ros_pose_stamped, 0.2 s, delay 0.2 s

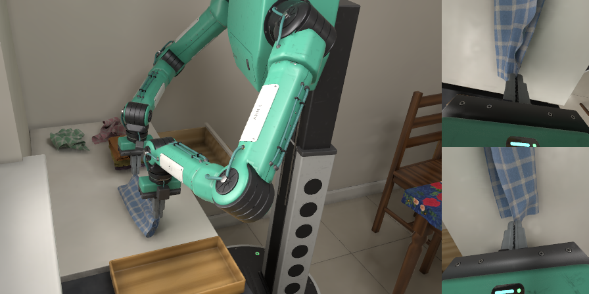R 451 -85 847, 7 1 -100, 98 20 7, 2. L 402 158 848, 6 1 -100, -98 -17 -6, 2. Base. Camera 506 1152 1633, -24 -84 -49, -97 23 7
right_pose: {position: {x: 0.4514, y: -0.0853, z: 0.8472}, orientation: {x: 0.632, y: 0.775, z: 0.026, w: 0.022}}
right_gripper: {position: 0.0016}
left_pose: {position: {x: 0.4022, y: 0.1575, z: 0.8478}, orientation: {x: -0.764, y: 0.645, z: -0.020, w: 0.024}}
left_gripper: {position: 0.0024}
base: {forward: 0.0000, left: 0.0000, turn_left: 0.000}

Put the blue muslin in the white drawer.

right_pose: {position: {x: 0.4529, y: -0.0854, z: 0.8926}, orientation: {x: 0.637, y: 0.770, z: 0.025, w: 0.022}}
right_gripper: {position: 0.0000}
left_pose: {position: {x: 0.4068, y: 0.1583, z: 0.8934}, orientation: {x: -0.763, y: 0.645, z: -0.019, w: 0.024}}
left_gripper: {position: 0.0019}
base: {forward: -0.0002, left: 0.0000, turn_left: 0.000}
